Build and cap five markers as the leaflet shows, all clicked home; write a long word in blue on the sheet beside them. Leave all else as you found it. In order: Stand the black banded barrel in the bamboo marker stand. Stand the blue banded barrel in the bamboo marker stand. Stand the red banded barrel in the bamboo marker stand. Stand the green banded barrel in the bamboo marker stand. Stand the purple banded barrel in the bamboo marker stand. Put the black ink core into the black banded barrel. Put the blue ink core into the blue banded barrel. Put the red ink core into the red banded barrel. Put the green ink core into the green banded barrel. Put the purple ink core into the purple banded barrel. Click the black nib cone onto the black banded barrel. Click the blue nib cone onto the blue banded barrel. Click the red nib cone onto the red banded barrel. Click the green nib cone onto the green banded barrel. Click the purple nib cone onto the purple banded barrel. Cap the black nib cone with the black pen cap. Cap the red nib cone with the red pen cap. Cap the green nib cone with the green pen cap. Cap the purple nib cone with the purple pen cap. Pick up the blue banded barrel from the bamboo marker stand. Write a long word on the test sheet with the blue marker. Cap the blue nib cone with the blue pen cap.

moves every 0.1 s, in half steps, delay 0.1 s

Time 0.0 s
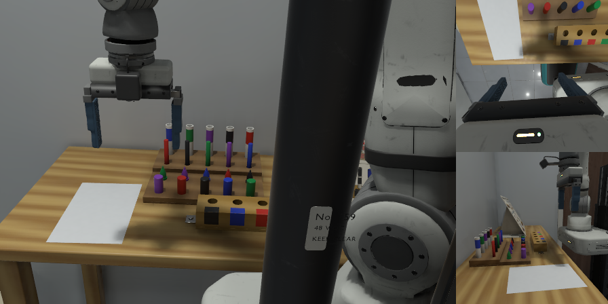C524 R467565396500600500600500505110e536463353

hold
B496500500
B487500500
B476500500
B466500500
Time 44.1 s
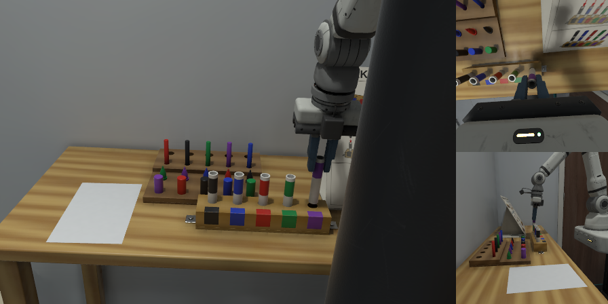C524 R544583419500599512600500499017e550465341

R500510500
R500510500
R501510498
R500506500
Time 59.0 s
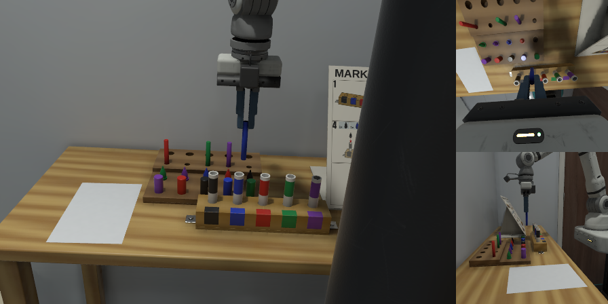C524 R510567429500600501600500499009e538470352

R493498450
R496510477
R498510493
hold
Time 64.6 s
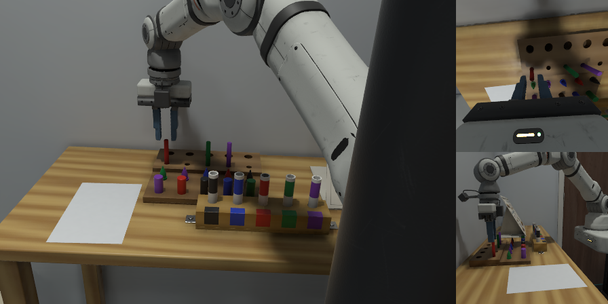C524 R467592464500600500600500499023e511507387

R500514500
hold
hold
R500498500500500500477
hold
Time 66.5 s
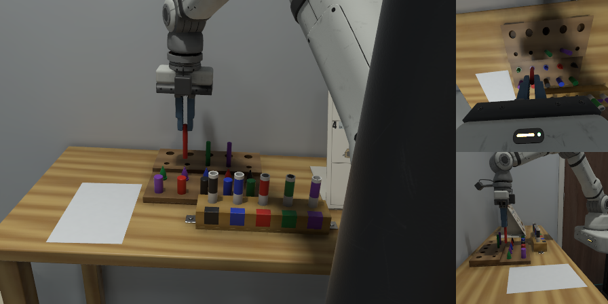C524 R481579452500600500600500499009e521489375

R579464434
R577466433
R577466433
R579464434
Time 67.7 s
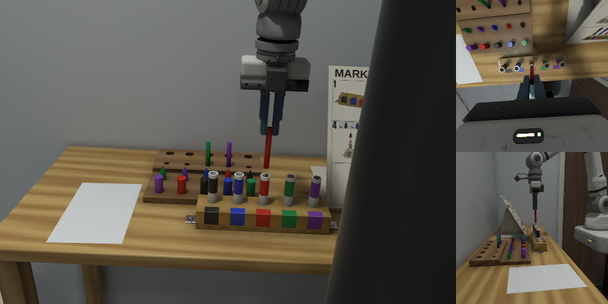C524 R520567419500600500600500499009e544465341

hold
R500500500
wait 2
R500502500
R499506497
R499510497
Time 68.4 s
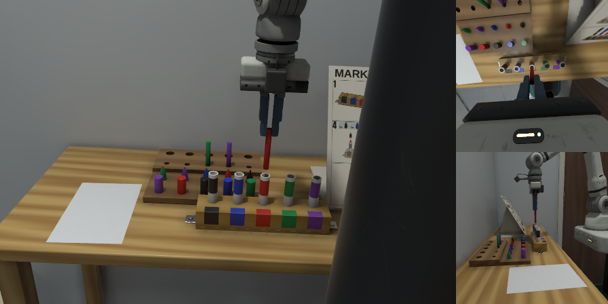C524 R520567419500600500600500499009e544466341

R501510498
R501510498
R500510500
R500512500
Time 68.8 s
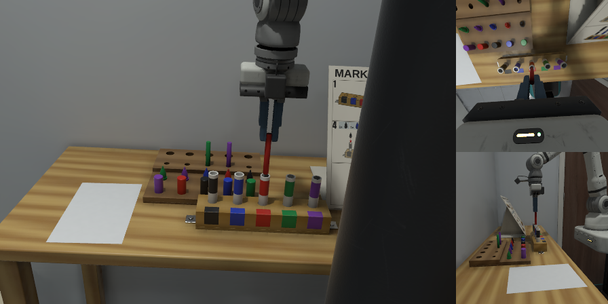C524 R520570419500600500600500499009e543466342

R500512500
R500508500
hold
hold
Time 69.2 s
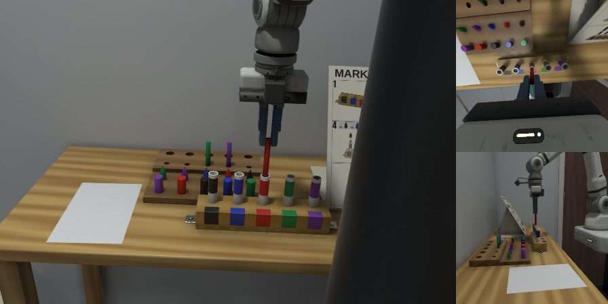C524 R520572419500600500600500499009e543466343

hold
R501518498
R501536498
R500548500
R500550500
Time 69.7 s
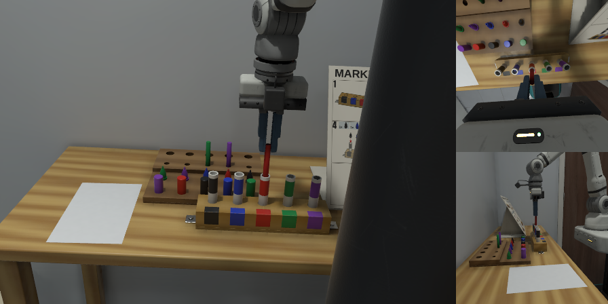C524 R520577419500600500600500499009e542467346

R500546500
R500538500502500501514
R501522498
R501508498
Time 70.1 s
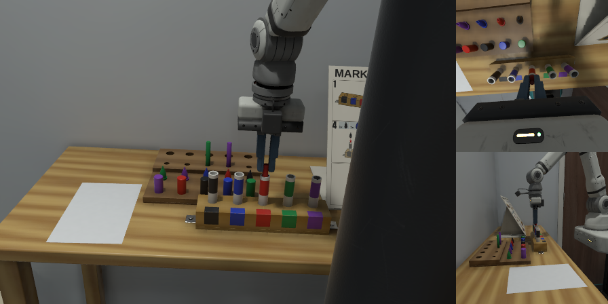C524 R520586419500600500600500499009e541469350

hold
hold
hold
hold
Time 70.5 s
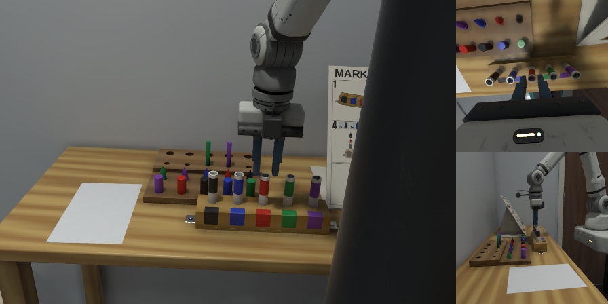C524 R520587419500600500600500499023e541469351

hold
R495482509
R485466522
R468476550
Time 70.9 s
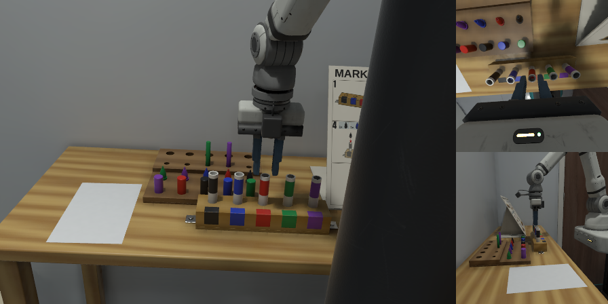C524 R520585420500600500600500499023e541469350

R451496578
R441506593
R441504593
R442502591
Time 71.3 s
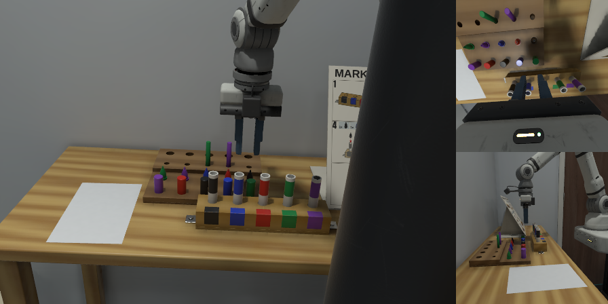C524 R510583434500600500600500499023e536474360

R441504593
R441504593
R444506586
R459518563
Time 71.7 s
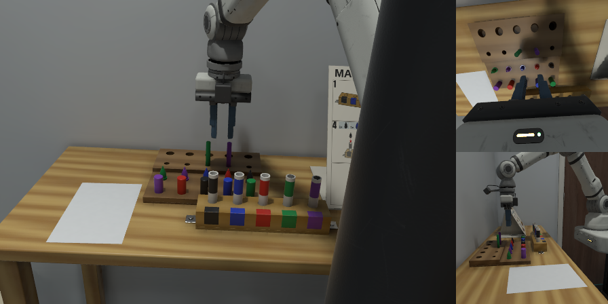C524 R496583457500600500600500499023e526490379

R476530540
R491524518
R496512505
R500504500
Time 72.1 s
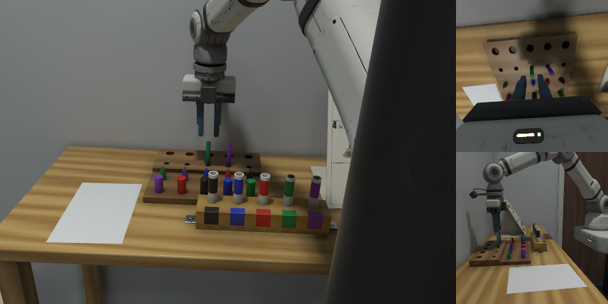C524 R491588464500600500600500499023e524496384

hold
hold
hold
hold
R501512498
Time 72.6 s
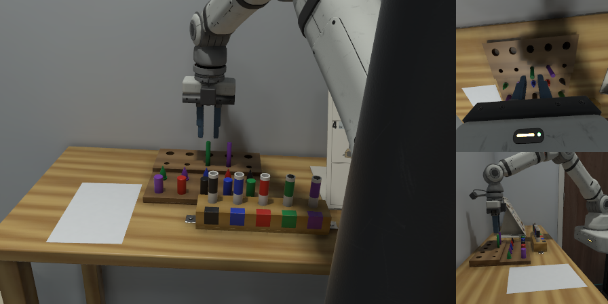C524 R491588464500600500600500499023e524496384

R503524499
R503528499
R500524500
R500514500
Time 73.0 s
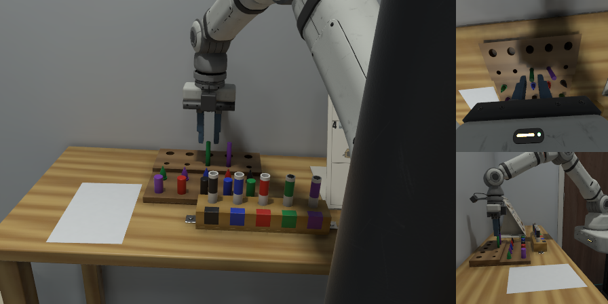C524 R491592464500600500600500499023e523498385

hold
hold
R501500498500500500477
hold
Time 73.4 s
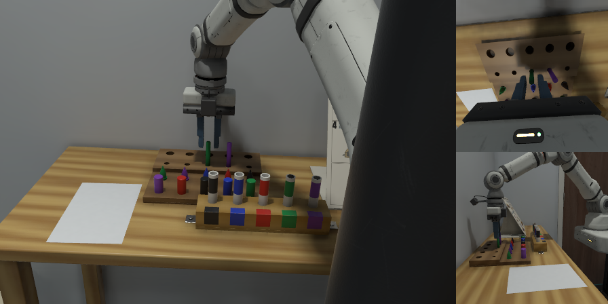C524 R491594464500600500600500499023e523498386

hold
hold
R500498500
hold
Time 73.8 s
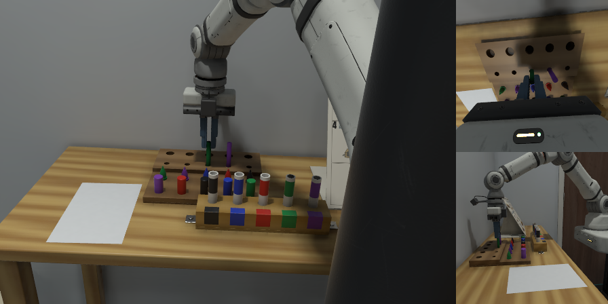C524 R491594464500600500600500499009e523498386

hold
hold
R500472500
R504446495
R526438471
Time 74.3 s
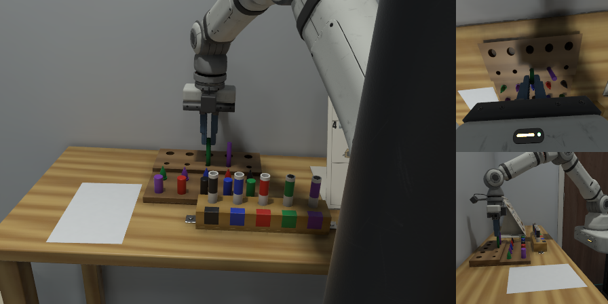C524 R491590464500600500600500499009e523497385

R551448445
R566452427
R569456421
R570458422498500499500
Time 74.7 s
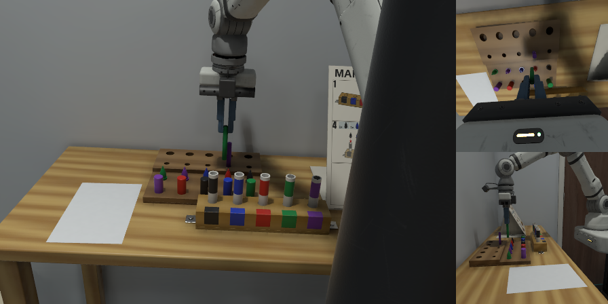C524 R504578450500600501600500499009e532481370

R570458422
R570458422
R570458422
R570458422
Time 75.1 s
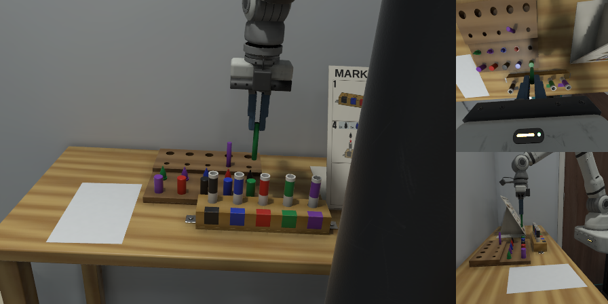C524 R518571435500600501600500499009e539472357

R568462423
R553482439
R537504460
R517512483
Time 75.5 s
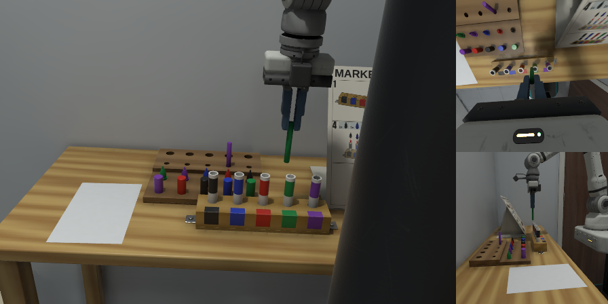C524 R531565421500600501600500499009e547465340

R506510496
hold
R500502500
hold
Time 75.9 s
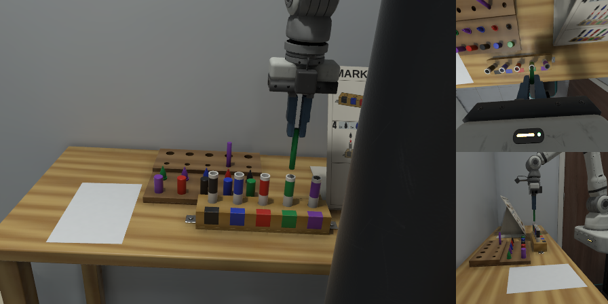C524 R532567419500600500600500499009e547465339

R500500500
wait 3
R501502498
R499506497
R499510497
R499510497
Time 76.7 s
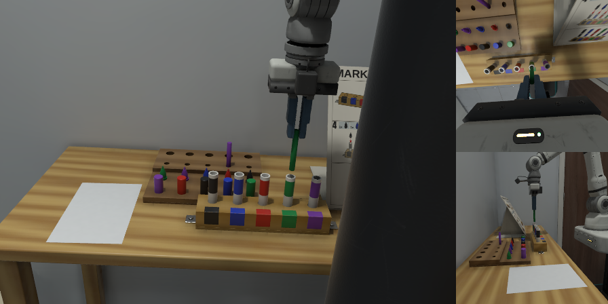C524 R532568419500600500600500499009e547465339

R501510498
R501510498
R500512500
R500512500
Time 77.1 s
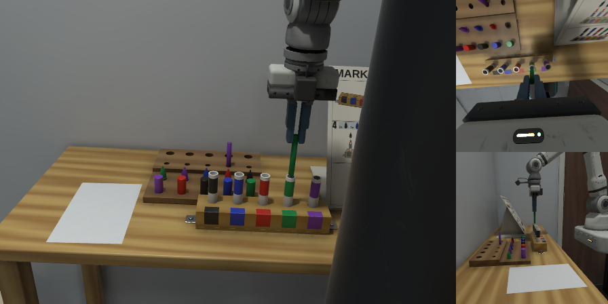C524 R532570419500600500600500499009e547465341

R500508500
hold
R500500500
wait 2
R500518500
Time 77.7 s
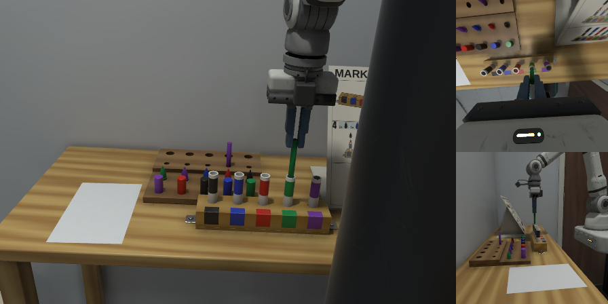C524 R532572419500600500600500499009e547465341

R500538500
R500548500
R501550498
R501546498
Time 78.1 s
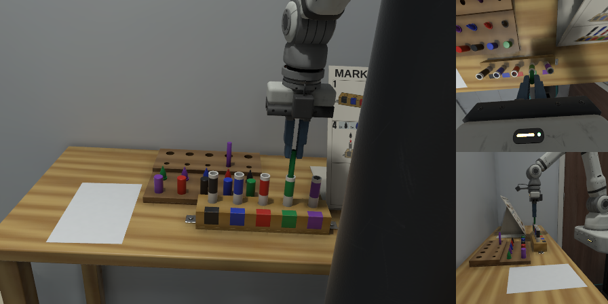C524 R532580419500600500600500499009e546467346

R500538500500500500514
R500522500
hold
hold
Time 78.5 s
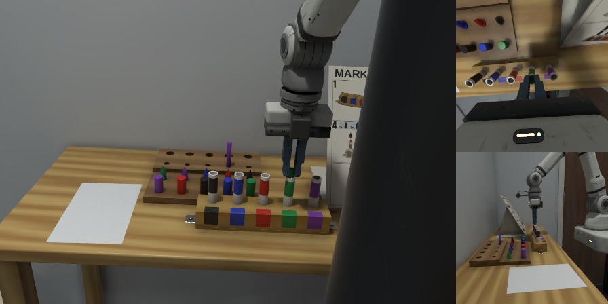C524 R532587419500600500600500499009e545468350

hold
hold
hold
hold
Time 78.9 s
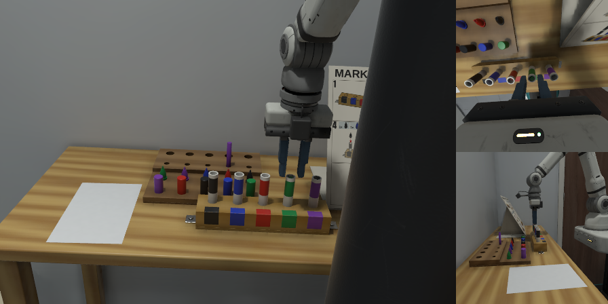C524 R532587419500600500600500499023e545468350

hold
hold
R495482509
R486466520
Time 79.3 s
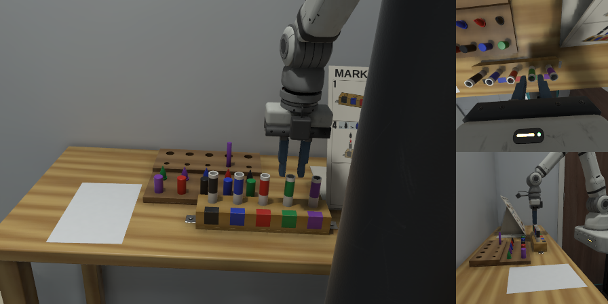C524 R532585420500600500600500499023e545468349

R468476550
R451494578
R443506594
R441506593
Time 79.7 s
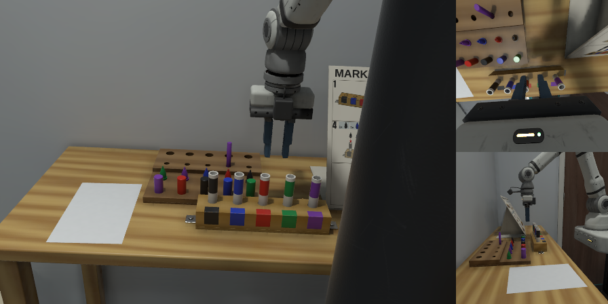C524 R524582432500600500600500499023e543471355

R442504591
R442504591
R442504591
R445506588
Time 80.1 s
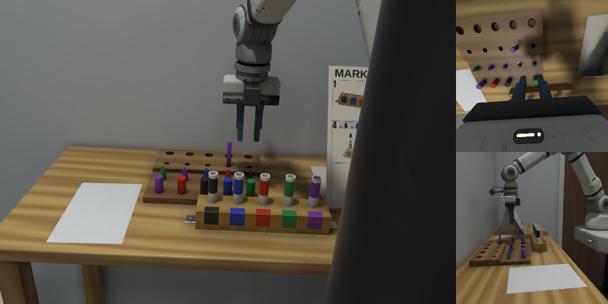C524 R511583452501600499600499499023e536481371

R460518566
R474530539
R489524517
R498512506
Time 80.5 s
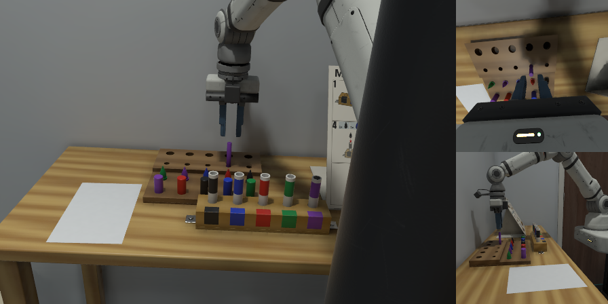C524 R503588464500600499600500499023e530493383

hold
R501502498
hold
hold
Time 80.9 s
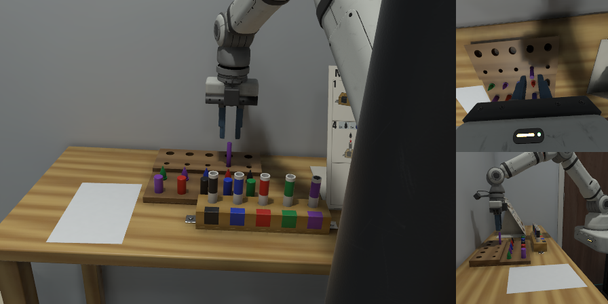C524 R503588464500600500600500499023e530493383

hold
R500512500
R500524500
R501528498
R501524498
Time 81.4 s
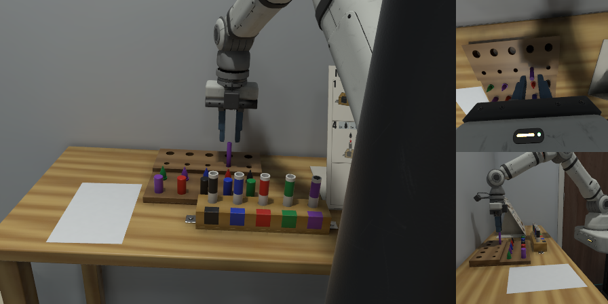C524 R503591464500600500600500499023e529494384

R500514500
hold
hold
R501498498500500500477
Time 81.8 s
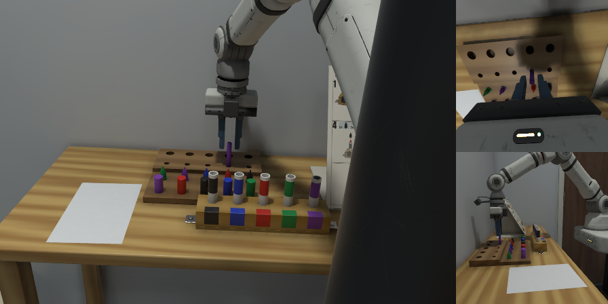C524 R503594464500600500600500499023e529495385

hold
hold
hold
hold
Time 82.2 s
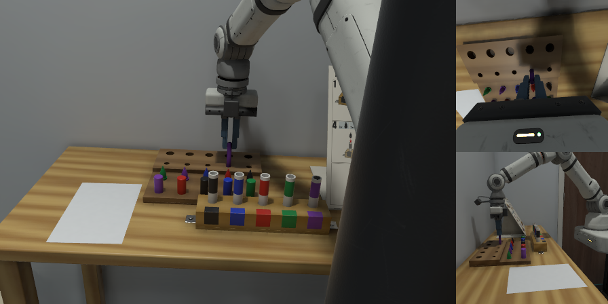C524 R503594464500600500600500499009e529495385

hold
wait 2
R499472502
R503446497
R527438469
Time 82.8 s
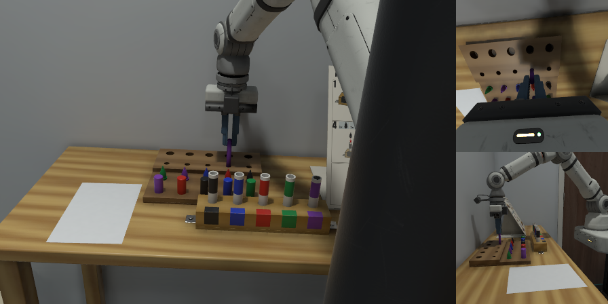C524 R503591464500600500600500499009e529495385

R552448443
R566452427
R568456423
R570458422
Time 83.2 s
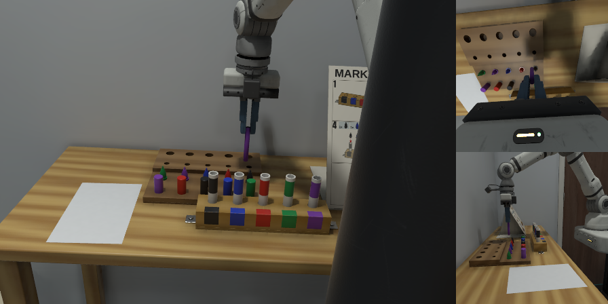C524 R515579452500600500600500499009e535483373

R571458420
R571458420
R570458422
R570460422
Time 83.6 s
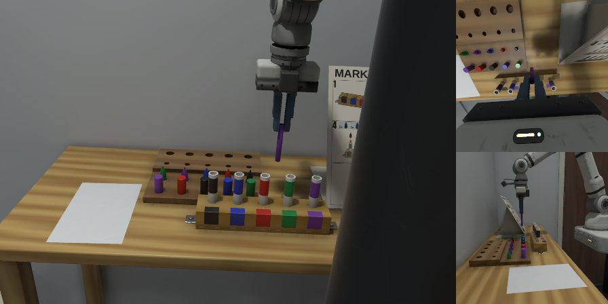C524 R530571435500600500600500499009e544471356

R569464426
R554482442
R537502460
R518512481
